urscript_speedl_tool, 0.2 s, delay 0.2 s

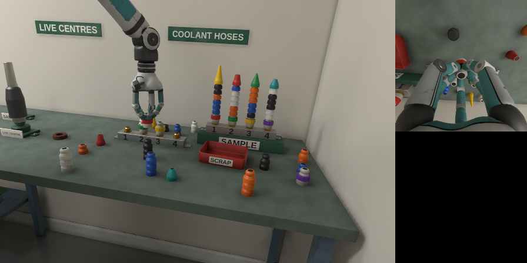R -166 231 811, 0 100 0, -50 1 87, 18, tips 0 -17 146, 16 -5 146, 10 14 146, -10 13 146, -16 -5 146. Base. Camera 1231, 2 33 94, 100 -6 0

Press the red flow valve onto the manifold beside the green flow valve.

speedl(in_tool([0.054, 0.220, 0.006, 0.01, -0.01, -0.12]), a=5)
rq_move(223)
set_thumb([0.000, 0.000, 0.000])
set_index([0.000, 0.000, 0.000])
set_middle([0.000, 0.000, 0.000])
set_ring([0.000, 0.000, 0.000])
set_little([0.000, 0.000, 0.000])
set_base([0.000, 0.000, 0.00])
